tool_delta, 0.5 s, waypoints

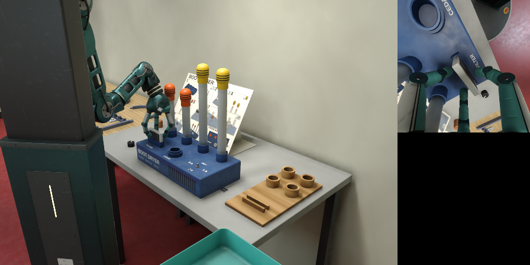R -173 548 1288, -10 99 -3, -93 -8 35, 49, tips 0 -34 152, 29 16 152, -28 16 152. Base. Camera 676, 0 39 92, 100 1 0

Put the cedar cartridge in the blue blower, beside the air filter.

R501501478502499500509t500497500i504502500m495503500 B500500500
